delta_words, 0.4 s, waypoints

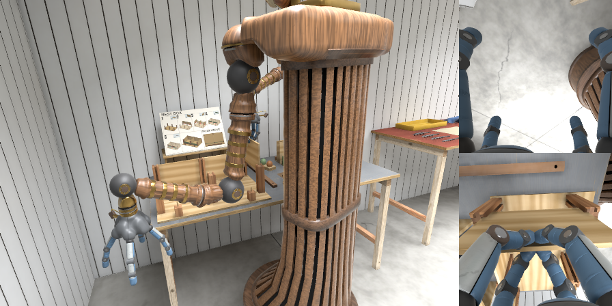R 99 391 1498, 0 100 -3, -50 -3 -86, 7, tips 0 -13 176, 11 -3 176, -2 14 177, -14 4 176. L -370 605 761, 0 100 0, -20 0 98, 195, tips 0 110 179, 110 0 179, 0 -110 179, -110 0 179. Base. Camera 683, -2 30 96, 100 7 0

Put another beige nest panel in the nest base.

R down 9 near 1 tipaway 0 close 7t495532474i471521477m518459462r534477471 L right 0
